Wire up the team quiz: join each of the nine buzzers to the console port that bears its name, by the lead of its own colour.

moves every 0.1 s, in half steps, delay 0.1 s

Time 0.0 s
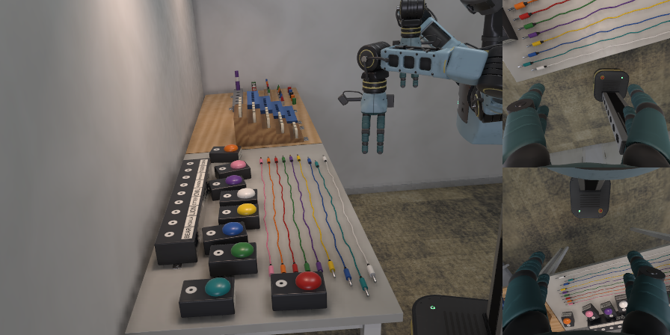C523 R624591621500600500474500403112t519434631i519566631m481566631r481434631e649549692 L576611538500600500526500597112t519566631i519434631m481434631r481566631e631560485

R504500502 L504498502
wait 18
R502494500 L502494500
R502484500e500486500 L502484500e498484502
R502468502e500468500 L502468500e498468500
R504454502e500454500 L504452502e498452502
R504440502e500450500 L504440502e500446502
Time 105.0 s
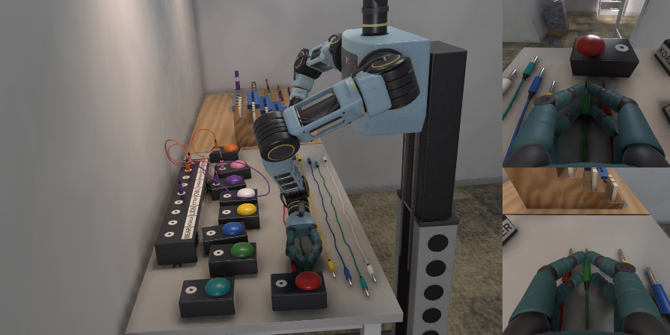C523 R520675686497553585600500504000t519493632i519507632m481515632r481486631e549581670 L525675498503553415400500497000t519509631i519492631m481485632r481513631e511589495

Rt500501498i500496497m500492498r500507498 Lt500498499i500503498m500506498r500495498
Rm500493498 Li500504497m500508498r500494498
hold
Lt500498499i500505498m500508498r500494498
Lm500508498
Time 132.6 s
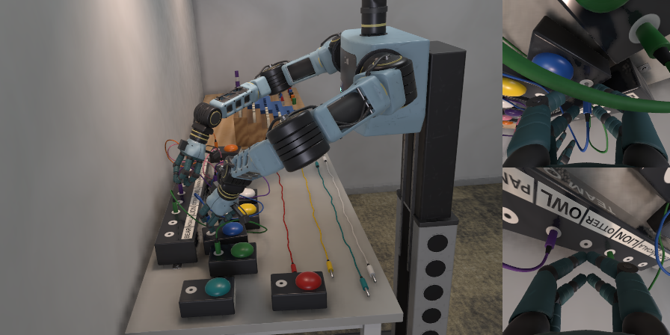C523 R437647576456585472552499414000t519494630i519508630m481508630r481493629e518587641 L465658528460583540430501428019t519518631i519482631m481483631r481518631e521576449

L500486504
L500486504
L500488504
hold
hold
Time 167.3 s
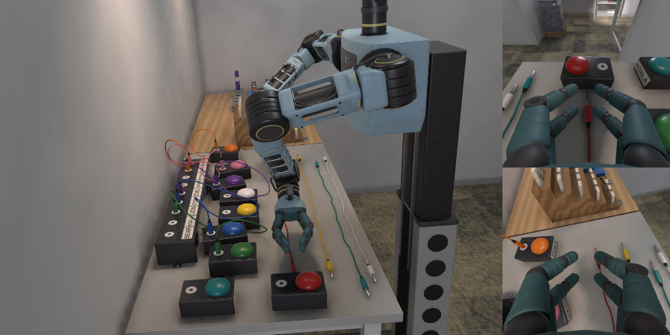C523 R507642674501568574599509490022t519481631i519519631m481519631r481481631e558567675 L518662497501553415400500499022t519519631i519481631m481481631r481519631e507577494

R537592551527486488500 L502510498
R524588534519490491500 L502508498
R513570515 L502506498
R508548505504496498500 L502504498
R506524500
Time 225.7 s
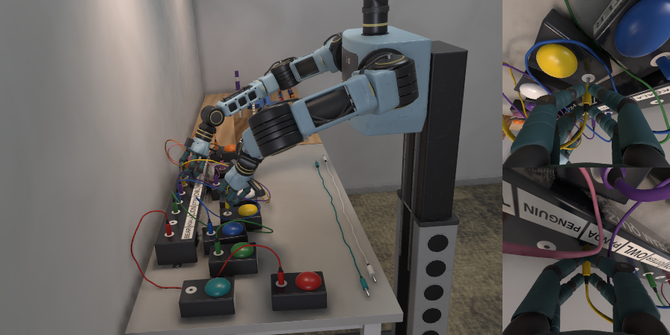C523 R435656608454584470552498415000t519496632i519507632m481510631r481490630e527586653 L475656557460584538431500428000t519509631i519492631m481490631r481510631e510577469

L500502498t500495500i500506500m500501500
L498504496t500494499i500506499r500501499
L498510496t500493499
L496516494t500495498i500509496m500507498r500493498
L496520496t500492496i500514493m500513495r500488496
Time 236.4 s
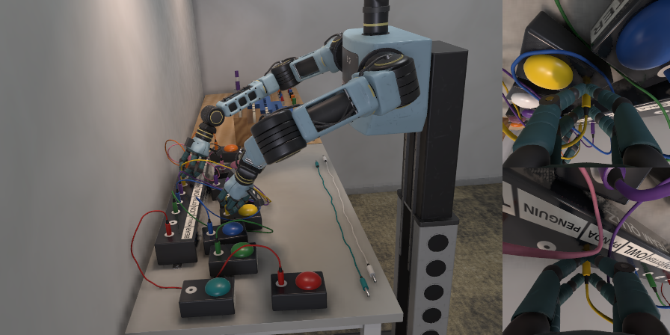C523 R435656608454583470552498415000t519496632i519507632m481510631r481490630e527586653 L474662557460582539430500428000t519505632i519494633m481492631r481509631e511581470

R518474507t500492499i500504498m500503500r500497500 L517476483t500507499i500495498m500496499r500504500
R531452514t500486499i500511499m500508500r500491501 L530454472t500513499i500488498m500490499r500510500
R548424525t500486499i500511499m500508499r500490500e537456549 L545426461i500488499m500489500r500510500e510452451
R564410533502500500500m500508500 L556412452t500508500i500491500e514440443
R573412539506496496500m500506500 L560414446492502497500t500503500m500496500r500503500e518436441
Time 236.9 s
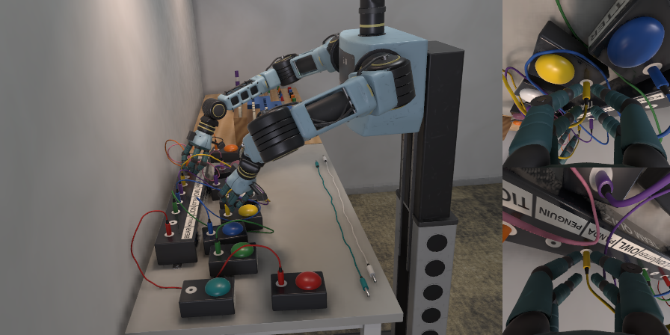C523 R439649611455584471552498415014t519484631i519515631m481516631r481484631e531581659 L478655553460584538431500428014t519516631i519486631m481484631r481516631e512576463

R575424541513492491500t500499500r500499500 L560424444484506493500i500498500m500499500e520438449
R569440541521486485500m500500501 L554440446477510488500e512436471
R566454537529482482500m500498500 L552452450471514486500
R564466535533480480500 L549464453465514484500
R566472535535480480500 L549470453463514483500
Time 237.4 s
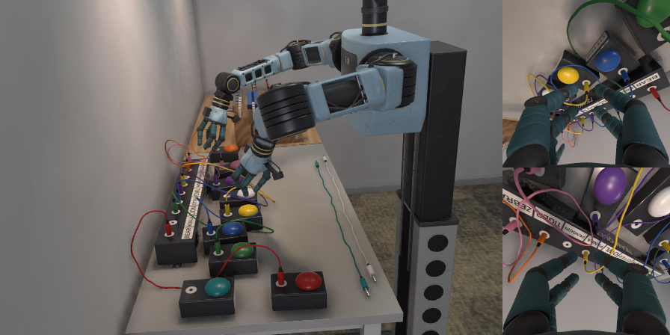C523 R456633620462590479558505418022t519481631i519519631m481521631r481481631e543572669 L491639540466589530427495432022t519519631i519481631m481481631r481519631e516562453

R566480533535480480500 L547476455463514483500
R568484533535480480500 L549480455463516483500
R568488533535480480500 L549486453463516483500
R570492533535480480500 L549490453463516483500
R574498533535480480500 L552494452463514483500
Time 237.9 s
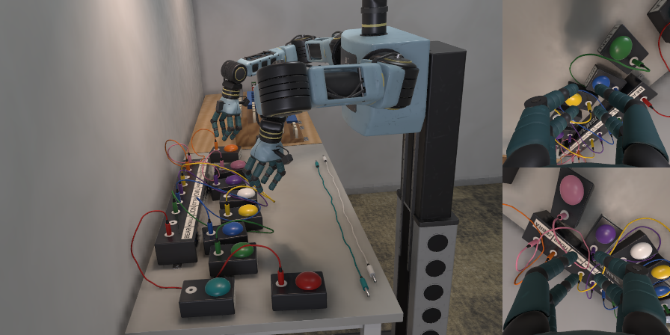C523 R471629629478597500571516431022t519481631i519519631m481520631r481481631e547568671 L501634530480598506419487443022t519519631i519481631m481481631r481519631e516553455

R576502533535480480500 L554498452463514483500
R578506536535482480500 L556500450463514483500
R580510536535482480500 L556504450463514483500
R584514536533480480500 L556508450463514483500
R586518536534480478500 L558512448463514483500e484496531
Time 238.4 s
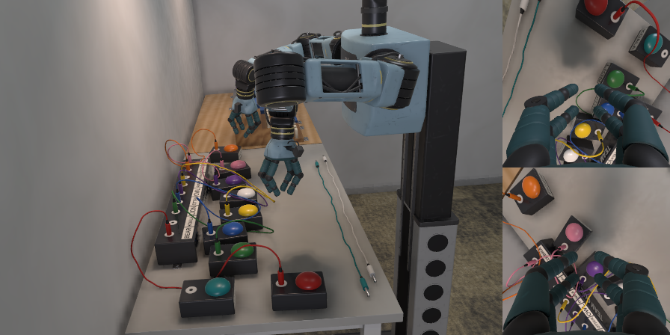C523 R488629637490597524583522448022t519481631i519519631m481519631r481481631e552567673 L513633518491598480411483457022t519519631i519481631m481481631r481519631e514550459

R586520536536480478500 L558514448463516483500e483500537
R588524534535482480500 L560518448463516483500e481508539
R590528534535482480500 L560522448465514484500e483518543
R590530534534482478500 L560526448465514484500
R586532534534486474500 L558528448467514486500
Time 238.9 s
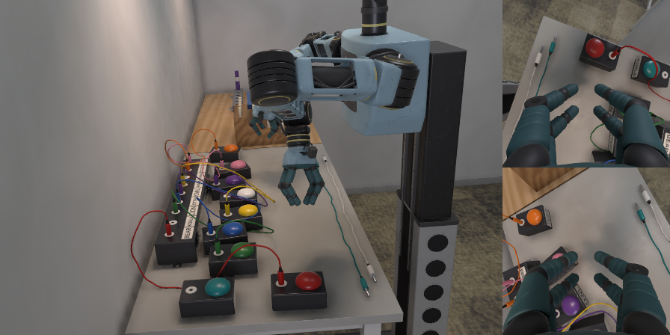C523 R507634646498588548592520467022t519481631i519519631m481519631r481481631e558567675 L526637506499589454405485473022t519519631i519481631m481481631r481519631e510551467

R582534532534488472500 L558530450469512486500
R580538530534490474500 L556534452469512488500
R582544530536488476500 L556538452469512486500
R590550532533484482500 L560546450469512486500
R594558535531480486500 L564552446469512486500
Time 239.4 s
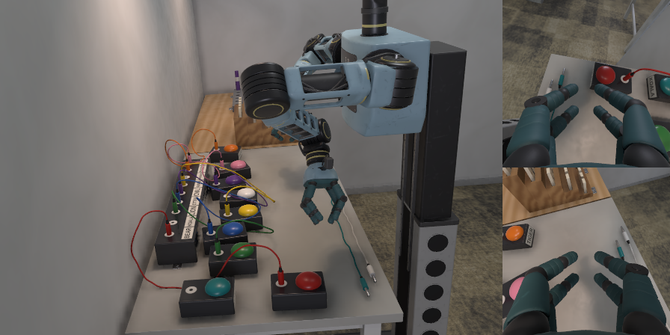C523 R526642655508571569598508481022t519481631i519519631m481519631r481481631e559571675 L539644494502574433401490486022t519519631i519481631m481481631r481519631e507560477

R598566535525476492500e506522496 L564562446471512488500
R594570535521476493500 L562566448473512488500
R582570532517482493500 L553568454477510488500e521598520
R568566525513488493500 L545566461485508491500e531600484
R547550517 L532552472492504495500e530580468
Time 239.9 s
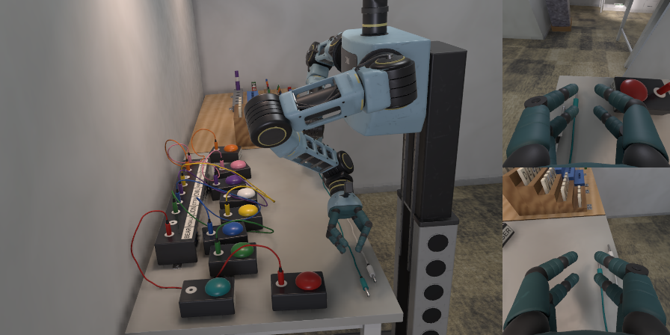C523 R547657663499556583600502499022t519481631i519519631m481519631r481481631e560577674 L552657482502556417400498497022t519519631i519481631m481481631r481519631e508579487

R531534510 L523536480e524552470
L513518489e513524483
Le505508490
R502502498
hold
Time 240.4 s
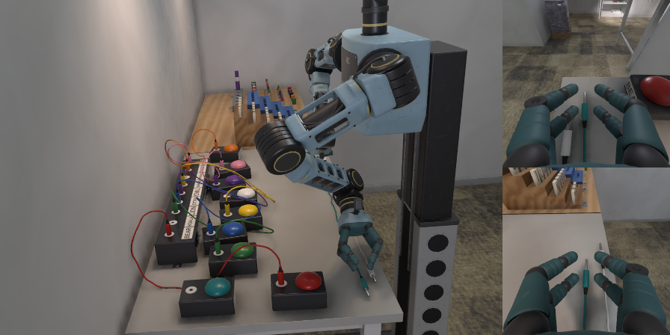C523 R553665666498553585600500502022t519481631i519519631m481519631r481481631e559581672 L557665478501553415400500499022t519519631i519481631m481481631r481519631e512591482

hold
hold
hold
L504500498
hold
L504500496
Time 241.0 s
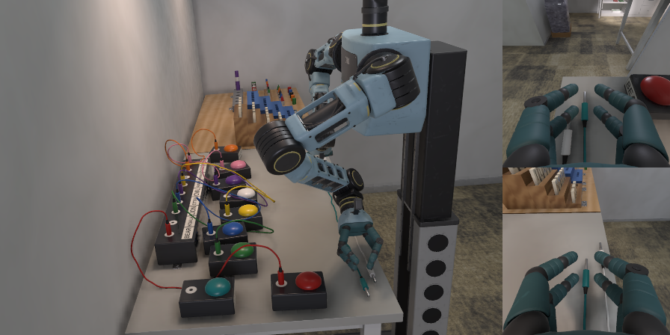C523 R553665666499553585600500502022t519481631i519519631m481519631r481481631e559581672 L557665478501553415400500498022t519519631i519481631m481481631r481519631e512591482

hold
hold
R502498498
hold
R500512500502502500500 L502516498
R500540500502506500500 L504542498500498500500e516530495
